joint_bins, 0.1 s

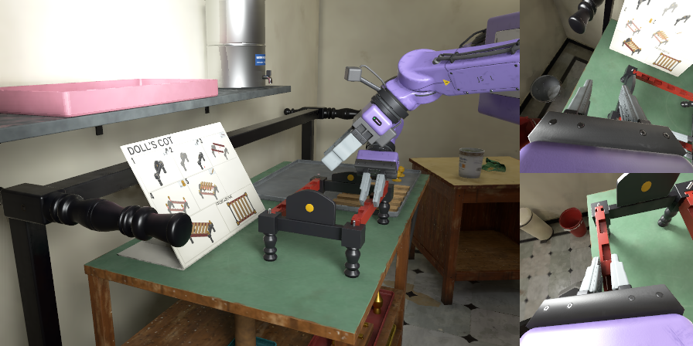R joints 61 33 88 109 39 44 4, 439 73 887, 25 66 -71, 93 -36 0, 20. L joints 89 76 82 128 30 63 42, 542 259 1026, 70 -10 -71, -14 -99 0, 50. Torso joints 809. Base. Camera 605 1081 1204, 9 -97 -25, -100 -9 -1

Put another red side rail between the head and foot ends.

127 128 128 127 128 127 128 0 128 128 128 128 128 128 128 134 128 128 128 128
